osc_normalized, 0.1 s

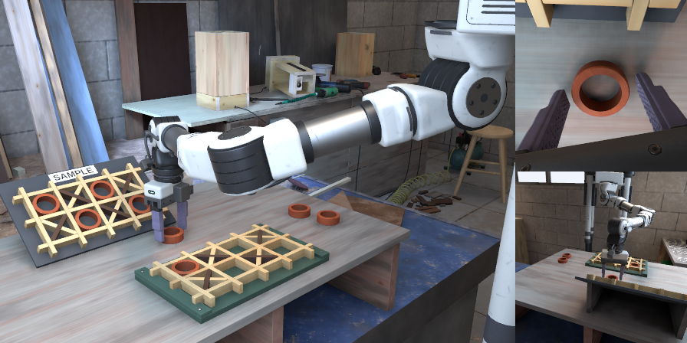R 807 41 23, 0 0 -100, -1 -100 0, 68. Base. Camera 91 888 515, 48 -82 -31, -86 -51 1

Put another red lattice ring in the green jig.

[0.000, 0.000, 0.000, 0.000, 0.000, 0.000, 0.49, 0.000, 0.000, 0.000]
